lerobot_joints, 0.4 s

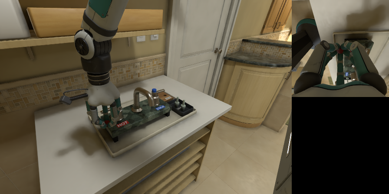R joints -18 43 102 0 35 83, 568 171 149, 0 0 -100, 42 -91 0, 15, tips 0 -16 146, 14 -5 146, 9 12 146, -9 13 146, -16 -5 146. Torso joints 861. Base. Camera 205 346 469, 61 -61 -51, -71 -71 0
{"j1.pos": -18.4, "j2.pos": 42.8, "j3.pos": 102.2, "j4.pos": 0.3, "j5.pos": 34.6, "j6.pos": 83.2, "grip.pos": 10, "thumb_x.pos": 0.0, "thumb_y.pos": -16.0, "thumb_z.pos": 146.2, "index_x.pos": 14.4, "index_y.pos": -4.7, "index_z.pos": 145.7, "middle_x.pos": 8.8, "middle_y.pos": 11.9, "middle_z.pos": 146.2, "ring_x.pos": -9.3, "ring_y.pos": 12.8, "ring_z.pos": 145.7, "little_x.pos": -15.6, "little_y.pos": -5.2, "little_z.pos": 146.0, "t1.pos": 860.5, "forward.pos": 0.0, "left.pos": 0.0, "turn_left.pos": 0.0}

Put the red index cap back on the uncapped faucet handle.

{"j1.pos": -10.9, "j2.pos": 42.6, "j3.pos": 94.8, "j4.pos": 0.0, "j5.pos": 42.3, "j6.pos": 76.0, "grip.pos": 0, "thumb_x.pos": 0.0, "thumb_y.pos": 5.5, "thumb_z.pos": 132.3, "index_x.pos": -14.0, "index_y.pos": 4.2, "index_z.pos": 124.5, "middle_x.pos": -9.8, "middle_y.pos": -13.2, "middle_z.pos": 123.5, "ring_x.pos": 8.4, "ring_y.pos": -11.5, "ring_z.pos": 124.4, "little_x.pos": 13.6, "little_y.pos": 4.4, "little_z.pos": 124.6, "t1.pos": 860.5, "forward.pos": 0.0, "left.pos": 0.0, "turn_left.pos": 0.0}
